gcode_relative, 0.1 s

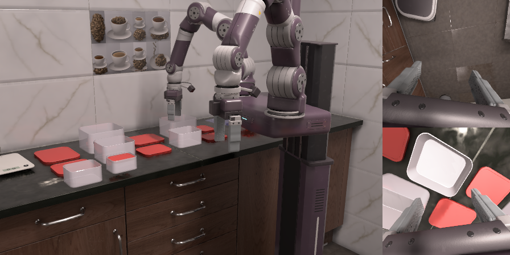R 268 -447 985, 1 1 -100, 53 85 1, 94. L 336 366 1094, 0 0 -100, 0 100 0, 94. Base. Camera 737 1359 1411, -28 -93 -25, -96 29 0

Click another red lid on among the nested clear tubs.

T1 G91 G1 X-17.8 Y-16.9 Z-0.7 A-0.1 B0.1 C-3.1 S93.9
